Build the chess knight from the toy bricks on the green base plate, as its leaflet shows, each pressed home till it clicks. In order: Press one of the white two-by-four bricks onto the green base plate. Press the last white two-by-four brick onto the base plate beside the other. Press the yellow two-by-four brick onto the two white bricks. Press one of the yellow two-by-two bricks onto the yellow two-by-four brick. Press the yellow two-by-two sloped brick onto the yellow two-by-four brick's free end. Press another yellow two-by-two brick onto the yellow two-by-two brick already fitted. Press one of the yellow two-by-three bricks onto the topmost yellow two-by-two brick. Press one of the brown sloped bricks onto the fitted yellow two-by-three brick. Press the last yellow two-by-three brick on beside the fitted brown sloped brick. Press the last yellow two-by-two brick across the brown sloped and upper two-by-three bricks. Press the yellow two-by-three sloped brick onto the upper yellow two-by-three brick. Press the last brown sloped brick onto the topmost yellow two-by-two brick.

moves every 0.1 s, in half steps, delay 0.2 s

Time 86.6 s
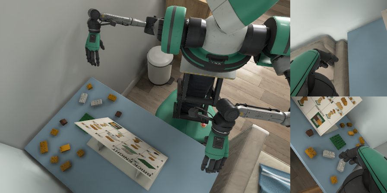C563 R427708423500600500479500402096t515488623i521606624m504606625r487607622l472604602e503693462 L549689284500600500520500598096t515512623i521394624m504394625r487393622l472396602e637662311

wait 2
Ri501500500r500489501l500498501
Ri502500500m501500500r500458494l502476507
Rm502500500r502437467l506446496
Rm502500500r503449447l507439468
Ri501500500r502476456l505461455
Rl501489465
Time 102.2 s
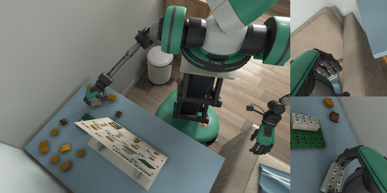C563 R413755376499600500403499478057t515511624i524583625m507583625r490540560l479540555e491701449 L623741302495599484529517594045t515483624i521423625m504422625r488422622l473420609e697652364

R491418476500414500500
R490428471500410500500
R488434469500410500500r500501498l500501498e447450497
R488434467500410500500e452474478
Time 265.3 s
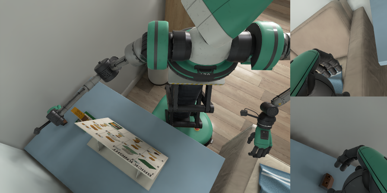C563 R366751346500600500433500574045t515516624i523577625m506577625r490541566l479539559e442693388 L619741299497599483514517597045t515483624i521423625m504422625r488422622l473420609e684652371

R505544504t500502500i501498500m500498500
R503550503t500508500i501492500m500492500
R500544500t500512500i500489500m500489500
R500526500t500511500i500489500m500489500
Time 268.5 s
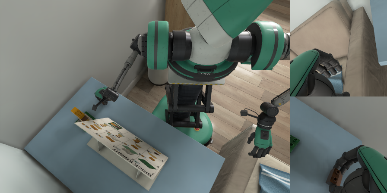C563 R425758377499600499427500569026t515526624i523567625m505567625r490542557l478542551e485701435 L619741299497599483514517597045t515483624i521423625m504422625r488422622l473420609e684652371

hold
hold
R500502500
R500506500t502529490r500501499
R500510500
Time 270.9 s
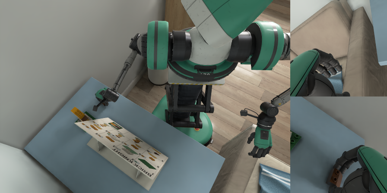C563 R425761377500600498427501568033t514522624i524570626m506570625r490543556l478542551e483700435 L619741299497599483514517597045t515483624i521423625m504422625r488422622l473420609e684652371

Ri500504500r500499503l500499504
Rm501501500r500498506l500500502
Rt501500500r500499505l500500502
hold
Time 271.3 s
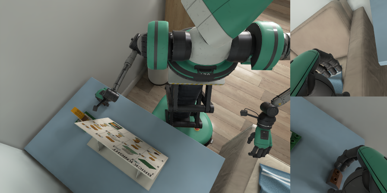C563 R425761377500600498427501568045t514517624i524577626m506576625r490541561l478540556e483700435 L619741299497599483514517597045t515483624i521423625m504422625r488422622l473420609e684652371

hold
Rl500500502
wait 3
R500498500
R500482500
R500460500500498500500
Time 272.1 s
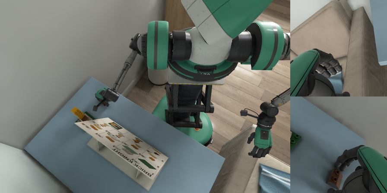C563 R425761377500600498427501568045t515517624i524577626m507577625r490541566l478540559e483700435 L619741299497599483514517597045t515483624i521423625m504422625r488422622l473420609e684652371

R500462500502472501500
R500480500502440501500e497436554
R500492500500422500500e502418563
R500494500500416500500e510414559
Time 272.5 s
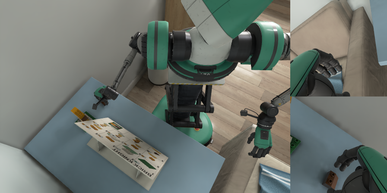C563 R425755377500600499418500557045t515517624i524577626m507577625r490541566l478540559e483693441 L619741299497599483514517597045t515483624i521423625m504422625r488422622l473420609e684652371

R500494500500416500500e522424549
R500494500500416500500i500501500m500501500e533438538
R500494500500414500500e552466526
R499494502500414500500e558488515
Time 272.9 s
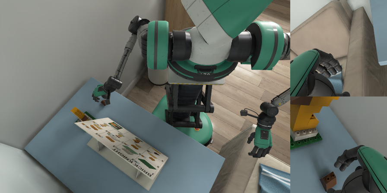C563 R425754377501600500400501501045t515517624i524577626m507577625r490541566l478540559e486678451 L619741299497599483514517597045t515483624i521423625m504422625r488422622l473420609e684652371

R499496502499420502500e542496507
R499496502499424502500e520496503
R497496503500426500500e501496503
R496496500500426500500e484500498
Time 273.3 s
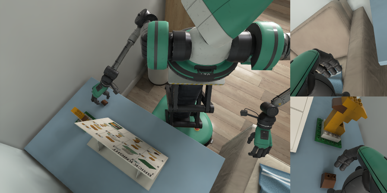C563 R426753377501600501418501443046t515517624i524577626m507577625r490541566l478540559e494676453 L620741299497599483514517597045t515483624i521423625m504422625r488422622l473420609e684652371

R498496499500424500500e471498498
R498494499500420500500e473520488
R498496499498416499500e480552473
R499496497498414499500e468556467
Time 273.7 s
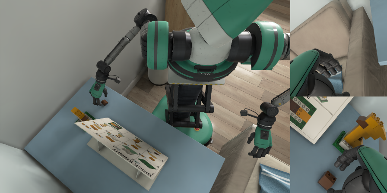C563 R425752377500600502460502408046t515517624i524577626m507577625r490541566l478540559e490677452 L619741299497599483514517597045t515483624i521423625m504422625r488422622l473420609e684652371

R501496498501416498500e450538469
R501494498501416498500e446542461
R500496500501416498500e452552450
R500502500501420498500
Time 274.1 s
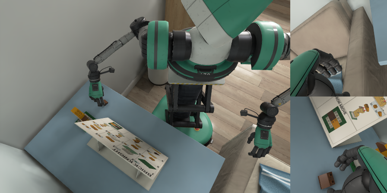C563 R425751377499600500522500402046t515517624i524577626m507578625r490541566l478540559e482687445 L619741299497599483514517597045t515483624i521423625m504422625r488422622l473420609e684652371

R498506499503432499500e441504469
R498510499503454499500
R500512500503474499500
R500508500502488501500
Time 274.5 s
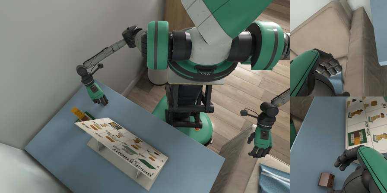C563 R425752377499600499569500427046t515517624i524577626m507578625r490541566l478540559e471690438 L619741299497599483514517597045t515483624i521423625m504422625r488422622l473420609e684652371

hold
hold
R501516498
R500534494501502498500t500503500i500497500m500497500
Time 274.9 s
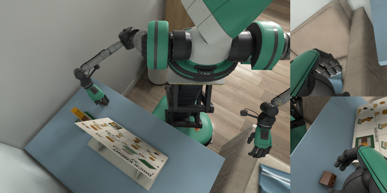C563 R425753377499600500574501433046t515517624i524577626m507578625r490541566l478540559e470690438 L619741299497599483514517597045t515483624i521423625m504422625r488422622l473420609e684652371

R500540494t500509500i500491500m500491500
R499534497t500512500i500488500m500488500
R500518500t500511500i500488500m500488500
R502506501t500506499i500497499m500497499
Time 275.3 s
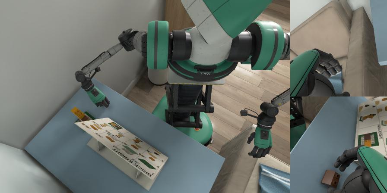C563 R425760376500600500574500433035t515522625i524572626m507572626r490541566l478540559e469693435 L619741299497599483514517597045t515483624i521423625m504422625r488422622l473420609e684652371

Rt501517495i499493498m499494497r500500498l501500498
R499502502t503528490i498489496m499489495r500500497
Rt503529490i498487496m499487495l501500497
Rt503529489i498484495m499485494r500500497
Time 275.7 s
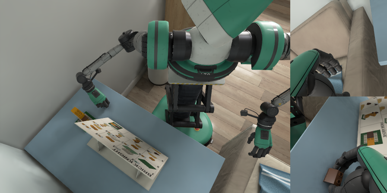C563 R425761376500600500574500432027t515526624i524568625m506568625r490541565l479540558e470693435 L620741299497599483514517597045t515483624i521423625m504422625r488422622l473420609e684652371

R500496500r500500497l500500498
R500478500l500500498
R497452497500506500500r500500497l500501498
R487426482500528500500
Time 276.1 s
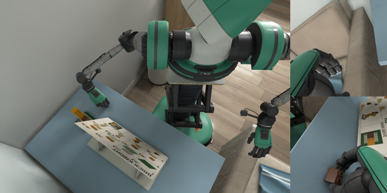C563 R425760376500600500574500432026t515527624i523568625m506568625r491540561l479540555e470692436 L619741299497599483514517597045t515483624i521423625m504422625r488422622l473420609e684652371

R478410468500554500500r500501497l500501498
R471412457500572500500
R466424453499580502500
R463434450499584502500m500485494r499501499l500501498
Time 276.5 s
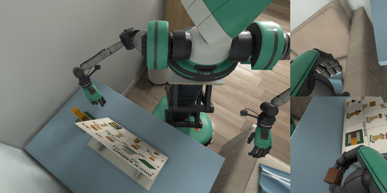C563 R422744371500600501553501415026t515527624i523568625m506568625r491541558l479541553e473691438 L619741299498599483514517597045t515483624i521423625m504422625r488422622l473420609e684652371

R465438451499584502500
R463438450499584502500
R462438447499582502500r500501499
R458440440499578502500
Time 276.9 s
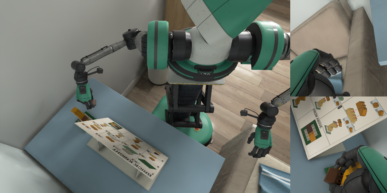C563 R414730361500600502495502400026t515527624i523568625m506568625r490542557l478542551e474693438 L619741299498599483514517597045t515483624i521423625m504422625r488422622l473420609e684652371

R455450436500572500500
R461476445500552500500
R472500460499530502500
R484508479
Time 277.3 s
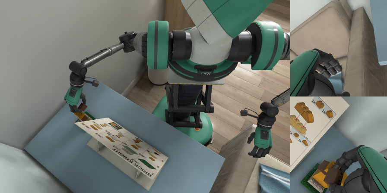C563 R406719349502600502444503417026t515527624i523568625m506568625r490543556l478542551e465694431 L619741299497599483514517597045t515483624i521423625m504422625r488422622l473420609e684652371

hold
hold
hold
R500508500
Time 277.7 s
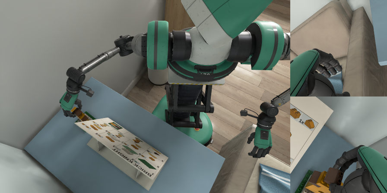C563 R403720345501600502437502422026t515527624i523568625m506568625r490543556l478542551e464695429 L619741299497599483514517597045t515483624i521423625m504422625r488422622l473420609e684652371

R500516500
R499518502499498502500
R501516503
R502514501500500500500
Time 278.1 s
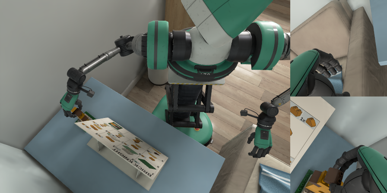C563 R403722345501600502437502422026t515527624i523568625m506568625r490543556l478542551e465695429 L619741299498599483514517597045t515483624i521423625m504422625r488422622l473420609e684652371

R500510500
R498510499
R500510500
R500512500
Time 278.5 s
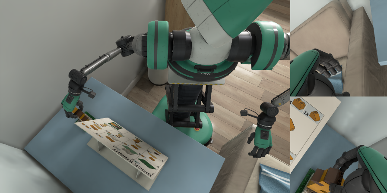C563 R403725345500600502438502422026t515527624i523568625m506568625r490543556l478542551e466696429 L619741299497599483514517597045t515483624i521423625m504422625r488422622l473420609e684652371

R500516500
R500518500
R500522500
hold
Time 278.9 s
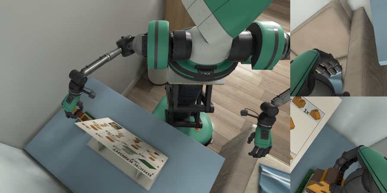C563 R403726345500600501438501422026t515527624i523567625m506567625r490543556l478542551e466696429 L620741299497598483514517597045t515483624i521423625m504422625r488422622l473420609e684652371

hold
R500504500501500498500
R500488500500500500500
R500488500
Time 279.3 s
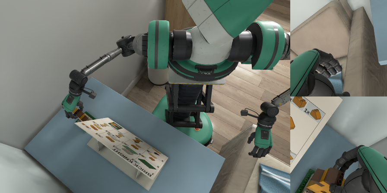C563 R403726345500600501438501422026t515526624i523567625m506567625r490543556l478542551e466696429 L620741299497599483514517597045t515483624i521423625m504422625r488422622l473420609e684652371

hold
R502496501
hold
hold
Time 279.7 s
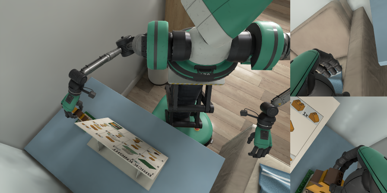C563 R403724345499600501438500422026t515526624i523567625m506567625r490543556l478542551e466696429 L619741299497599483514517597045t515483624i521423625m504422625r488422622l473420609e684652371

hold
R498500499501500498500
R498500499503502497500
R498502499e491492501
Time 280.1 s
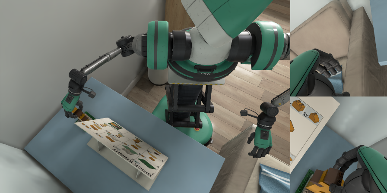C563 R403724345500600501438501422026t515526624i523567625m506567625r490543556l478542551e466696429 L619741299498599483514517597045t515483624i521423625m504422625r488422622l473420609e684652371

hold
R500504500
R500508500
R500510500
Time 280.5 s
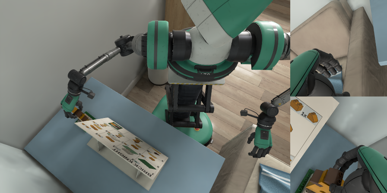C563 R402725345501600503437502422026t515526624i523567625m506567625r490543556l478542551e464695429 L619741299497599483514517597045t515483624i521423625m504422625r488422622l473420609e684652371

R500510500
R500510500
R500514500
R500518500
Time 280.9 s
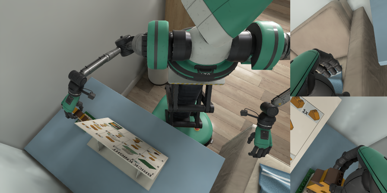C563 R402726345500600502437502422026t514526624i523567625m506567625r490543556l478542551e465695429 L620741299497599483514517597045t515483624i521423625m504422625r488422622l473420609e684652371

R500520500
hold
hold
R500508500500500500500t502515496i499492498m500493498
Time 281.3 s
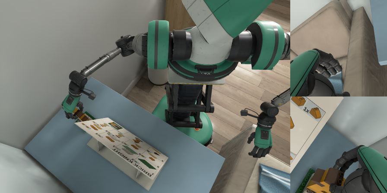C563 R403727345500600502437501422026t514526624i523567625m506567625r490543556l478542551e465696429 L620741299497599483514517597045t515483624i521423625m504422625r488422622l473420609e684652371

R500500500t501500500i500499500m500499500
R500498500t500499500i500501500m500501500
Rt500499500i500502500m500502500
Rt500499500i500502500m500502500
Rt500498500i500503500m500503500
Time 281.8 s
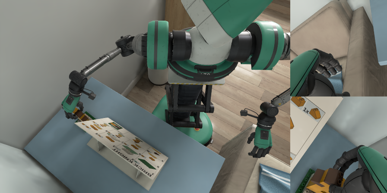C563 R402726345500600502437502422030t514524624i523568625m506568625r490543556l478542551e465696429 L619741299498599483514517597045t515483624i521423625m504422625r488422622l473420609e684652371

Rt500492500i500508500m500507500r500500503l500499503
R500498500t501493500i500507500r500499504
R500482500t501495500r500498507l501498506
R502460501l500499504
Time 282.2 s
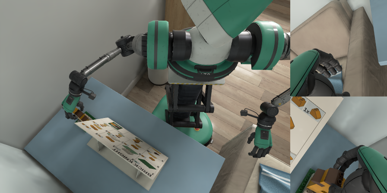C563 R403726345500600502437501422040t514519624i523574625m506574625r490542558l478541552e465696429 L619741299497599483514517597045t515483624i521423625m504422625r488422622l473420609e684652371

R515432506t500495500i500506500m500506500r500500503l500500503
R533418514t500495500r500500502l500500502
R554428522r500500502
R569450528
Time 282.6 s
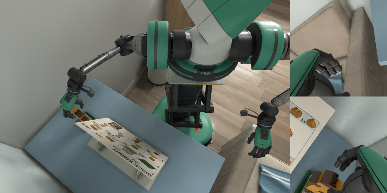C563 R405716345499600502437501422050t515514624i523579625m507579625r490541563l478540557e464694431 L619741299498599483514517597045t515483624i521423625m504422625r488422622l473420609e684652371

R561478525r500500502l500500501
R542498518
R520506510
R507504503l501499501
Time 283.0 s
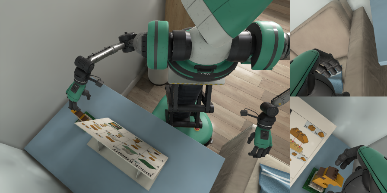C563 R417707351499600502437501422056t515512624i524582625m507582625r490541566l478540559e471694435 L620741299497599483514517597045t515483624i521423625m504422625r488422622l473420609e684652371

hold
hold
hold
hold
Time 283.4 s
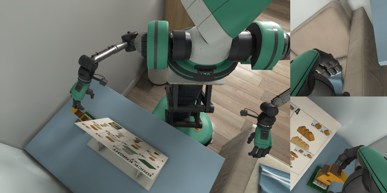C563 R419708351500600502437501422056t515511624i524582625m507582625r490541566l479539560e472694435 L619741299498599483514517597045t515483624i521423625m504422625r488422622l473420609e684652371

hold
hold
hold
hold
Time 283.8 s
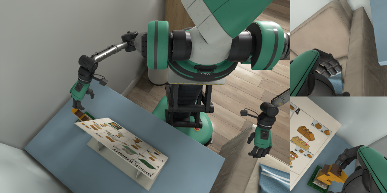C563 R419708351500600502437502422056t515511624i524582625m507582625r490541566l479539560e472694435 L619741299497599483514517597045t515483624i521423625m504422625r488422622l473420609e684652371

hold
hold
hold
hold
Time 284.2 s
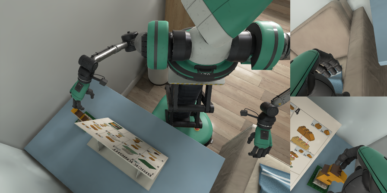C563 R419708351500600502437502422056t515511624i524582625m507582625r490541566l479539560e472694435 L619741299497599483514517597045t515483624i521423625m504422625r488422622l473420609e684652371

done
